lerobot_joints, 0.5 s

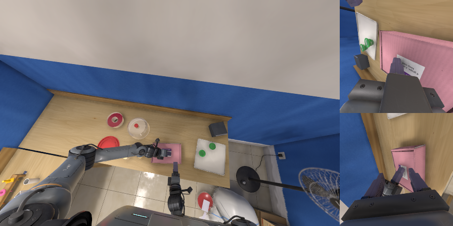R joints -4 19 -98 89 79 -29 -67, 200 -30 185, 78 11 -61, -61 -8 -79, 66. L joints 26 32 -91 79 -14 -6 -70, 286 26 93, 9 -63 -77, -4 77 -64, 0. Torso joints 736. Base. Head 10 66. Camera 218 10 1046, 40 7 -91, 18 -98 0
{"right_j1.pos": -3.8, "right_j2.pos": 19.2, "right_j3.pos": -98.4, "right_j4.pos": 89.0, "right_j5.pos": 78.8, "right_j6.pos": -29.3, "right_j7.pos": -67.5, "right_grip.pos": 70, "left_j1.pos": 25.9, "left_j2.pos": 31.8, "left_j3.pos": -90.9, "left_j4.pos": 78.6, "left_j5.pos": -13.9, "left_j6.pos": -5.6, "left_j7.pos": -69.6, "left_grip.pos": 0, "t1.pos": 736.3, "forward.pos": 0.0, "left.pos": 0.0, "turn_left.pos": 0.0, "pan.pos": 10.1, "tilt.pos": 65.9}

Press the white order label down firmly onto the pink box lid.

{"right_j1.pos": -3.8, "right_j2.pos": 19.2, "right_j3.pos": -98.4, "right_j4.pos": 89.0, "right_j5.pos": 78.8, "right_j6.pos": -29.3, "right_j7.pos": -67.5, "right_grip.pos": 70, "left_j1.pos": 25.8, "left_j2.pos": 32.7, "left_j3.pos": -90.9, "left_j4.pos": 79.3, "left_j5.pos": -13.8, "left_j6.pos": -5.4, "left_j7.pos": -69.8, "left_grip.pos": 0, "t1.pos": 736.2, "forward.pos": -0.1, "left.pos": 0.0, "turn_left.pos": 0.0, "pan.pos": 10.1, "tilt.pos": 65.9}
